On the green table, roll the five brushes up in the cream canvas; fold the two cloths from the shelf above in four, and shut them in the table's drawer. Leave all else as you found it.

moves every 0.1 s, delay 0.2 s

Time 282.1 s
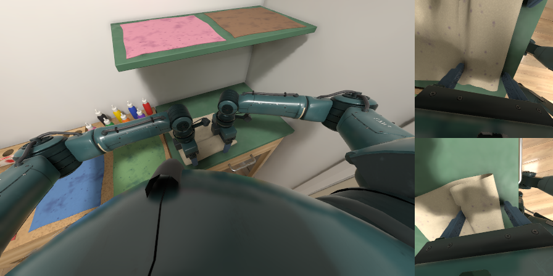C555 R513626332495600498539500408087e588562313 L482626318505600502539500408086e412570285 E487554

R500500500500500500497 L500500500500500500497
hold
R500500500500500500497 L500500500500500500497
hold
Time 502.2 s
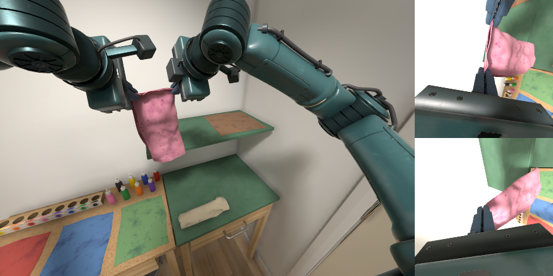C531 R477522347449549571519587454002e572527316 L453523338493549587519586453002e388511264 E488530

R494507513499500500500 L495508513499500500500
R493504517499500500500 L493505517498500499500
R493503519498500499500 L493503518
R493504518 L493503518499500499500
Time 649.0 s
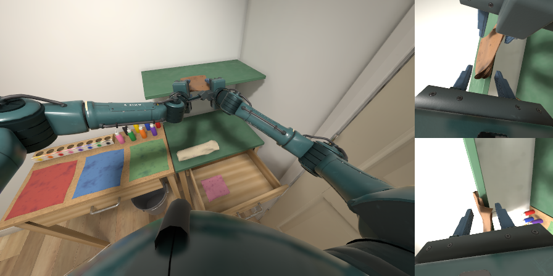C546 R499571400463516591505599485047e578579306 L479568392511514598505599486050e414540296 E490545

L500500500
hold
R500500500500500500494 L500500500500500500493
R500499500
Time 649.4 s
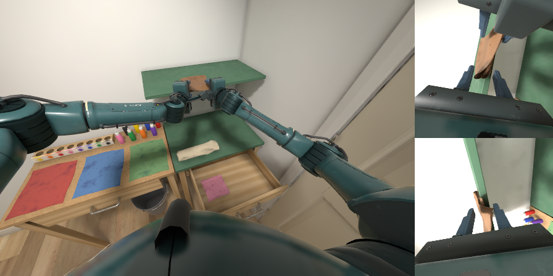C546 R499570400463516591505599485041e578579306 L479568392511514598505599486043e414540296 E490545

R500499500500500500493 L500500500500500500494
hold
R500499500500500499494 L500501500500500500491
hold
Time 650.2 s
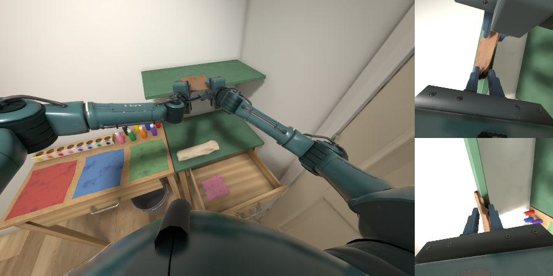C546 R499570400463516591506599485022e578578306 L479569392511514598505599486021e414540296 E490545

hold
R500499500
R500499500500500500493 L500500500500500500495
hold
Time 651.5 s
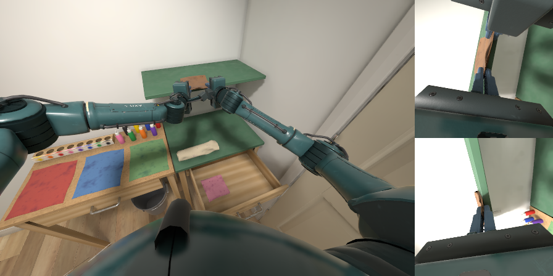C546 R499569400463516591506599485004e578578306 L479569392511514598505599486004e415540296 E490545

hold
L500500500500500500490
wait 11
R500499500 L500499499499500499500
R500497499499500500500 L500497499
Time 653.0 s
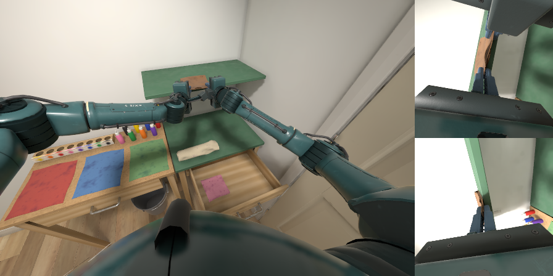C546 R499569400463516591506599485004e578578306 L479569392511514598505599486004e415540296 E490545

R501494498 L500495498499500499500
R501492497498500500500 L501493498498500500500
R501490497498500499500 L501491497498500499500
R501488497498500499500 L501489496497500499500
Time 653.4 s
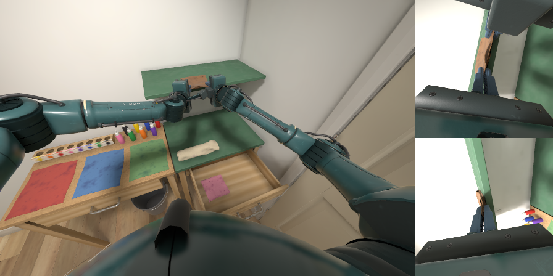C546 R499568400463517591506599484004e578577307 L479567391511515598506599484004e414539296 E490545

R502487496497500499500 L502488495497500499500
R503486494496500499500 L502487495496500499500
R503485493496500499500 L502486494495500498500
R502485493495500498500 L502486493495500498500
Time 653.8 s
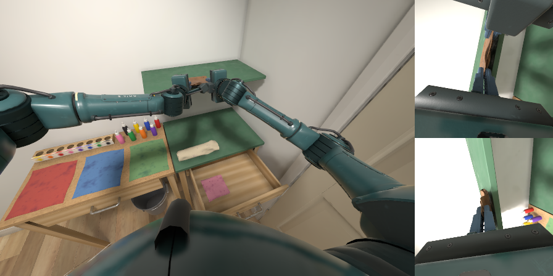C546 R500562398463521590507598480004e580573308 L480563390511519598507598480004e413536296 E490545

R502486494495500498500 L502486493496500498500e500482498
R502487494496500498500 L502487493496500499500e500484498
R502490495497500499500 L502490495496500499500
R501492497 L501493497497500499500
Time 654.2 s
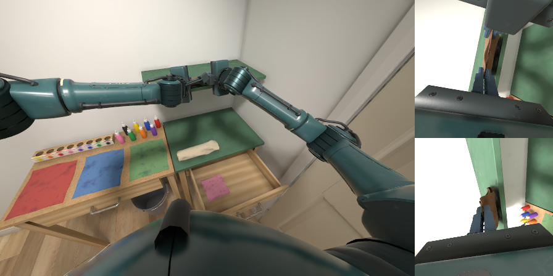C546 R501556395464529589510596473004e581567311 L481556387512526596510596473004e412528295 E490545

R501497499499500500500
hold
hold
hold
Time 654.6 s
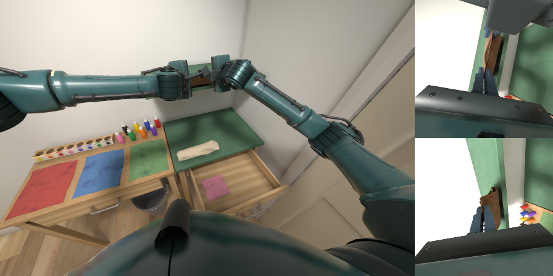C546 R501554394464531588511595471004e581566311 L481554386512528595511595471004e412526294 E490545

L500500500
R500500500
R500499499499500500500 L501499499499500500500
R501497497 L501497497
R502494495498500499500 L502495494498500499500
R503493493496500498500 L503493492496500499500
R504491490495500498500 L504491490495500499500
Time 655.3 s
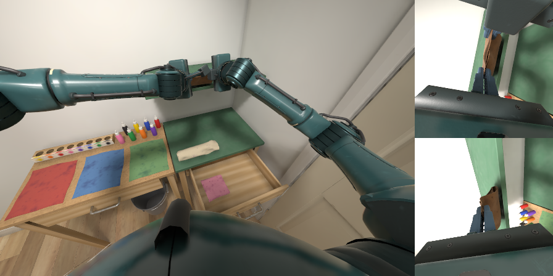C546 R501553393464532588511595470004e582565311 L482553385512529595511595470004e412526294 E490545

R504489489495500498500 L504489489495500498500
R505489488495500498500 L504489487494500498500
R505491487494500498500 L505491487494500498500
R506494485494501498500 L506494485494500498500
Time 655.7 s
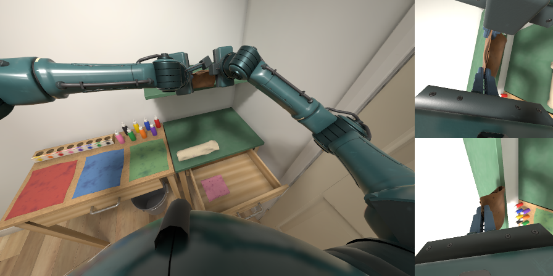C546 R503549388465540585514592463004e583560312 L483549380513536592514592462004e411521293 E490545

R506498483494501498500 L506499482494500498500
R507503480494500498500 L506503480494500498500e498493497
R508508479494500497500 L508507479494500498500e499495498
R508514480494500497500 L508513479494500498500e501499500
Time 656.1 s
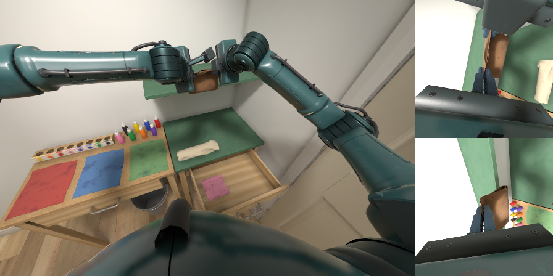C546 R506547381467548581516588455004e585558312 L486548373514543589516588455004e411518292 E490545

R507518481494500498500 L507519481494500498500
R506525482494500498500 L506525483494500498500
R506529484494500498500 L506530484494500498500
R506533486494500498500 L506533485494500498500
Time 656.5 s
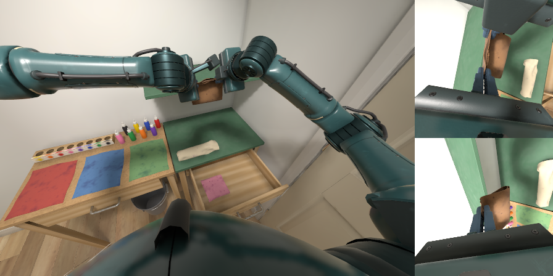C546 R508553374468554578519584449004e588559310 L489553366515549586519584449004e411518292 E490545

R505534486495500498500 L505534486494500498500
R505531487495500498500 L504530487495500499500
R504526489496500498500 L504526489496500499500e502510503
R503519492497500499500 L503519492497500499500e502507502
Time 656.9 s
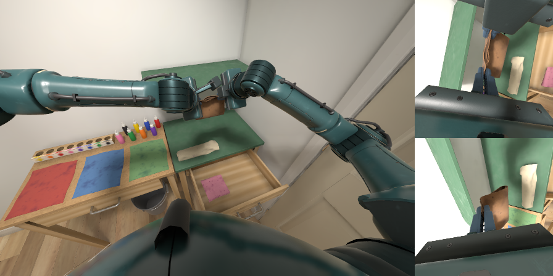C546 R511567367470561573521579443004e592564306 L491567359517555582521579442004e411524293 E490545

R502513495498500499500 L502513494498499499500e500504501
R501507497 L501507497
R500502499499500500500 L500502499499500500500
L500500500
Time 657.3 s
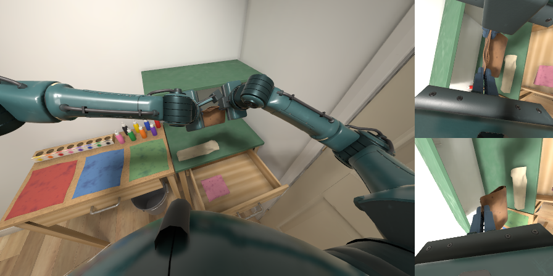C546 R512575364471564571522577440004e595567304 L492575356517558580522577440004e412528294 E490545

hold
hold
R500501500 L500501500
R500505500e501505500 L500505500e500506500
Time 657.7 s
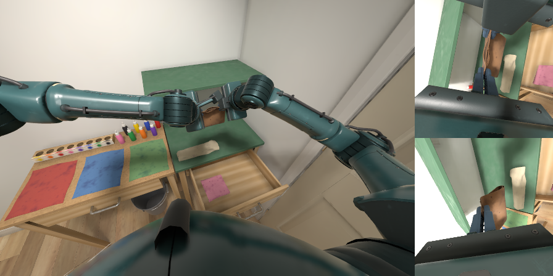C546 R512575364471564571522576439004e595567304 L492575356517558580522576439004e412528294 E490545

R500513500e501513500 L500513500e500514500
R500521500e501520500 L500521500e500521500
R500527500e501524499 L500527500e500525500
R500527500e501524499 L500527500e500526500
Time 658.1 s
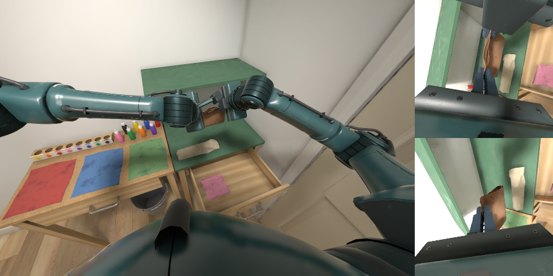C546 R512575364471564571522577440004e595566304 L492575356517558580522576439004e412527294 E490545

R500525500e500524499 L500525500e500524500
R500522500e500522500 L500522500e500522500
R500521500e500522500 L500522500e500522500
R501520500e500521500 L500520500e500521500
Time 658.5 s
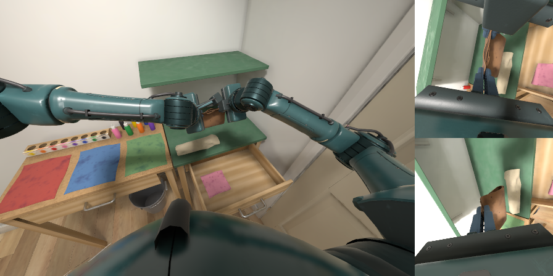C546 R512576364471564571522577440004e595567303 L492576356517558580522577439004e412529295 E490545

R500515500e499518502 L500515500e499517499
R500507500e499511502 L500507500
hold
hold
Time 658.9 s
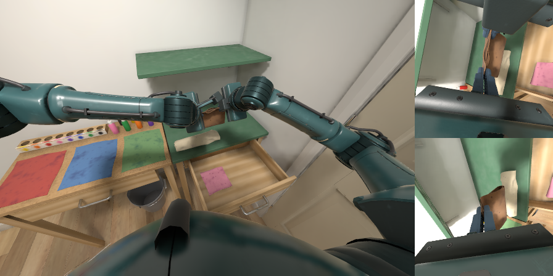C546 R512575364471564571522577440004e595566303 L492575356517558580522576439004e412528294 E490545

hold
hold
hold
hold
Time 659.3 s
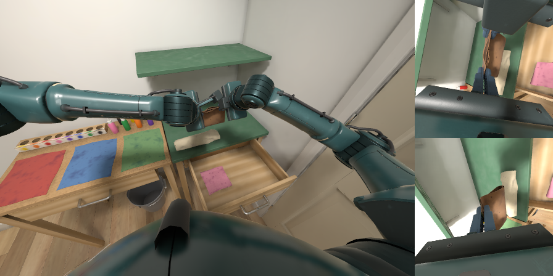C546 R512574364471564571522577440004e595567304 L492575356517558580522577439004e412528294 E490545

R501505499499500499500 L501505499
R503511498 L502511498499500499500
R505520497498501499500 L505520496497500498500
R507528495496501498500 L507528495496501498500
R509534494495501497500 L509534494496501498500
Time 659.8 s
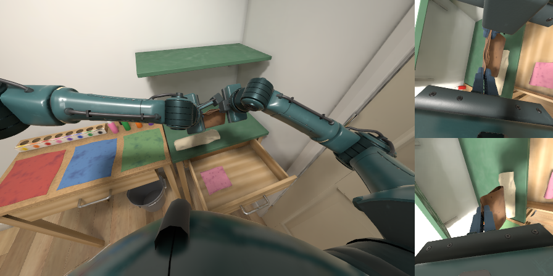C546 R513578363471565570523576439004e595567303 L493578355518559579523576439004e412530295 E490545

R511537494495501497500 L510537494496501497500e508520504
R513537496496501497500 L513537496495500497500
R516536499496501497500 L515535499495500498500
R519534502495500498500 L519533502495500498500
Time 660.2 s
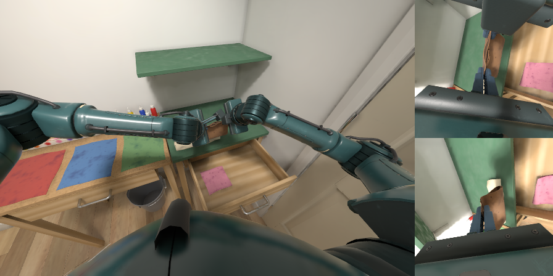C546 R517593361475571566525570433004e599572298 L498594353521563575525570433004e416539297 E490545

R522533504495500498500 L521532503495500498500
R524532505496500498500 L523532504496500498500
R524531505496500498500 L523531505496500498500
R523529506496500499500 L523530506496501498500e525517502
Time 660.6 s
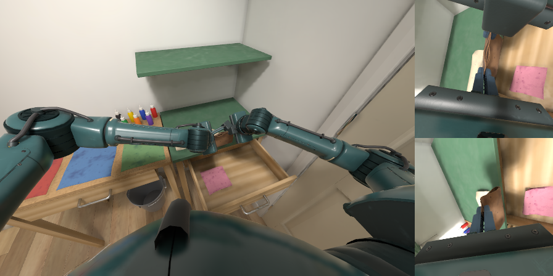C546 R526608362478576561527565429004e604573292 L506608354522567570527565429004e424549299 E490545

R522527507496500499500 L522528507496501499500e525514501
R521526507496500499500 L521525507496500499500e526514500
R521524507496500499500 L520523507496500499500e525514499
R521522508497500499500 L520521508497500499500e525513498
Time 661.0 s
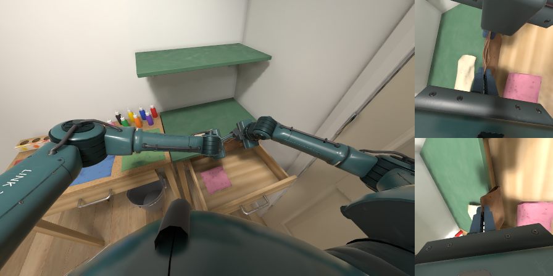C546 R534618365479579557528561426004e607573289 L515619357524570567527561426004e433554299 E490545

R519520508497500498500 L519521507497500498500e524513497
R517519507 L517519507
R514518506498501499500 L514518506498500499500
R510517504 L509517504498500499500
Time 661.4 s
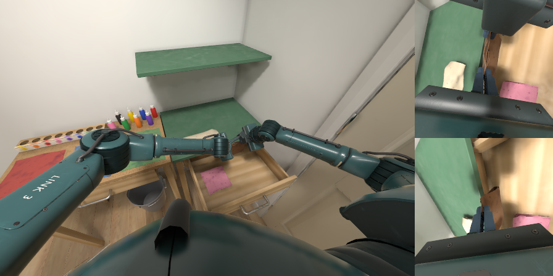C546 R543628368480582553529557423004e608573288 L523628360525573564528557423004e443560298 E490545

R505515503498500500500 L505516503498500499500
R503515502 L503515502
R502514501499500499500 L502514501499500500500
R502514499499500499500 L502513499498500500500
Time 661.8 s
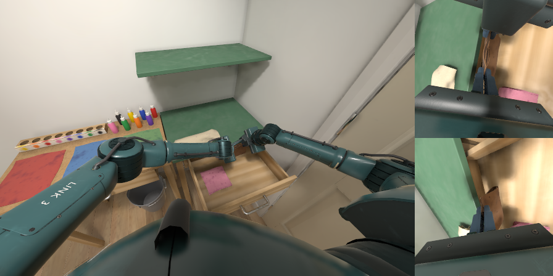C546 R547635370481583552529555422004e608574287 L527635362526574562529555422004e450565296 E490545

R502513498499500499500 L501513498
R502513496498500499500 L502513495498500499500
R502513494 L502513494
R502513493498500500500 L503513493498500499500
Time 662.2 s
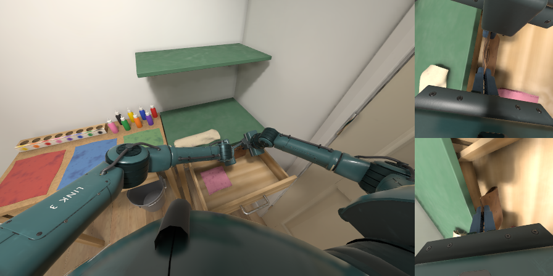C546 R547641369482584551529554421004e607576287 L528641361526575561529554421004e453568295 E490545

R503513492498500499500 L503513492498500499500
R503512491498500499500 L503512491498500499500
R504512490498500499500 L503512490498500499500
R504511489497500499500 L504511489497500499500
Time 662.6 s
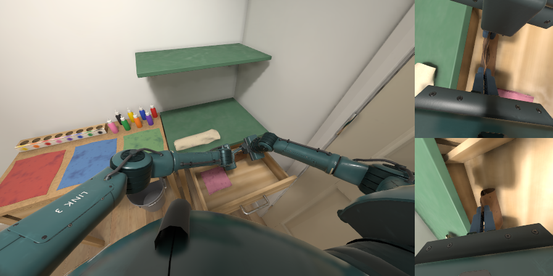C546 R548646366483586548530551419004e606578286 L529646358527576559530551420004e455572293 E490545

R504510489 L504511488e503504498
R505510488498500499500 L504510488497500499500e503502499
R505510488497500499500 L505510489
R504510489 L505510489497500499500
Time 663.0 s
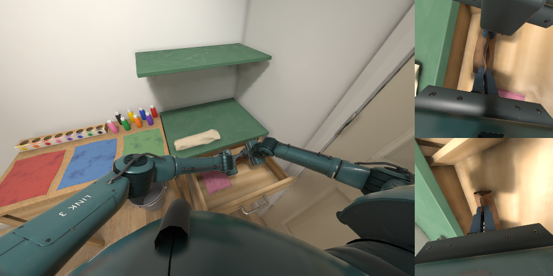C546 R550651362483587546530549418004e607578284 L530651353528578557530549418004e456574291 E490545

R504510489497500499500 L504509488
R504509488 L504508488497500499500
R504508488498500499500 L504509488
R505508489498500499500 L504508489498500499500
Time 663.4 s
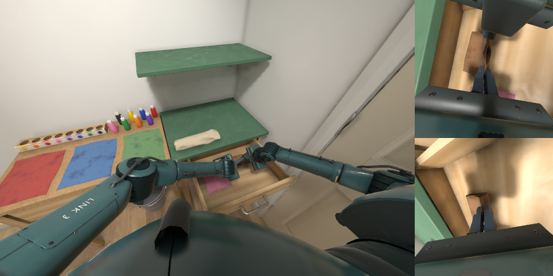C546 R552655356485589542531545416004e609579282 L532655348529579553531545416004e457577290 E490545

R504508489497500499500 L504507488497500499500
R504507489497500499500 L504506489
R504505489497500499500 L504506490498500500500
R504504490 L504505490497500499500
